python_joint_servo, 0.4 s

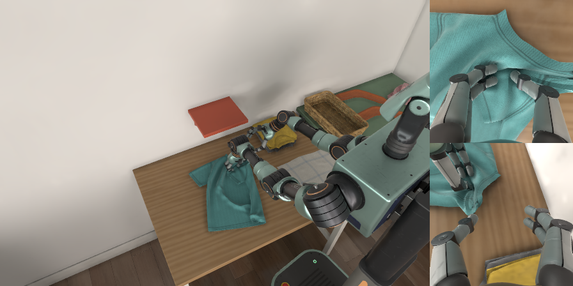R joints 34 -7 54 29 -64 12, 677 -50 79, 38 53 -75, 91 -35 21, 81, tips 0 -50 146, 12 48 147, -12 47 146. L joints 40 -13 40 -10 -68 89, 649 93 18, 22 -5 -97, -19 -98 1, 21, tips 0 25 145, 12 -15 145, -12 -14 143. Torso joints 771. Base. Camera -135 734 1297, 56 -38 -74, -59 -81 -3
right.servo_j([0.594, -0.119, 0.948, 0.498, -1.118, 0.211])
right.gripper.move(0.081)
right.move_thumb(0.000, -0.050, 0.146)
right.move_index(0.012, 0.048, 0.147)
right.move_middle(-0.012, 0.047, 0.146)
left.servo_j([0.705, -0.232, 0.702, -0.167, -1.195, 1.553])
left.gripper.move(0.021)
left.move_thumb(0.000, 0.025, 0.145)
left.move_index(0.012, -0.015, 0.145)
left.move_middle(-0.012, -0.014, 0.143)
torso.move(0.771)
base.move(0.000, 0.000, 0.000)

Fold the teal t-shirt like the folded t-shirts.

right.servo_j([0.613, -0.093, 0.950, 0.520, -1.160, 0.200])
right.gripper.move(0.066)
right.move_thumb(0.000, -0.045, 0.145)
right.move_middle(-0.012, 0.048, 0.146)
left.servo_j([0.717, -0.224, 0.621, -0.187, -1.145, 1.569])
left.gripper.move(0.007)
left.move_thumb(0.000, 0.016, 0.143)
left.move_index(0.012, -0.014, 0.145)
left.move_middle(-0.012, -0.015, 0.145)
